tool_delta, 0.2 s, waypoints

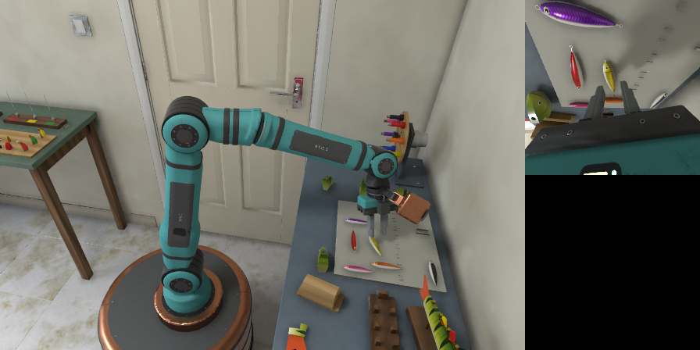R 356 815 772, 8 94 -33, 98 -1 21, 29. Base. Camera 875, 0 61 79, 100 0 0

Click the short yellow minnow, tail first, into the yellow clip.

R500497510503500503500 B500500500
